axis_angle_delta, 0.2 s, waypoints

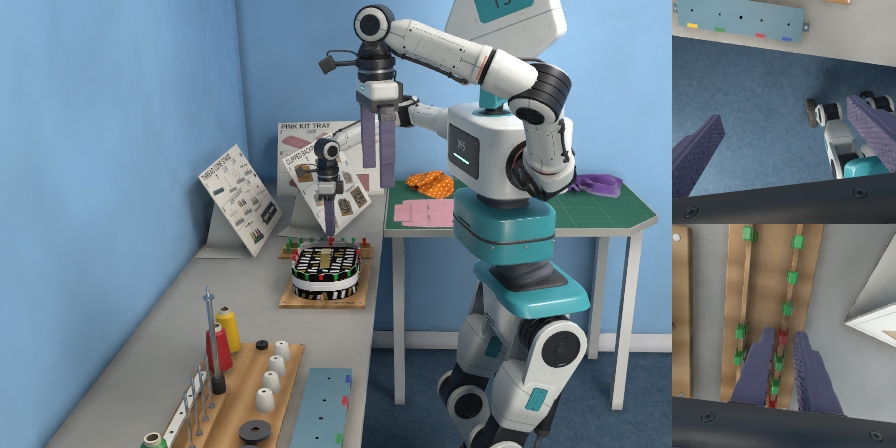R 401 -451 65, 0 0 -100, -28 -96 0, 21. L 430 330 463, 0 0 -100, 0 -100 0, 128. Base. Camera 705 1496 790, -15 -93 -34, -98 18 -4

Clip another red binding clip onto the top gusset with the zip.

right position: 0.0 0.0 -0.6; rotation: -0.12 0.12 0.99 0.1
left position: 0.0 0.0 0.0
base: 0.0 0.0 0.0
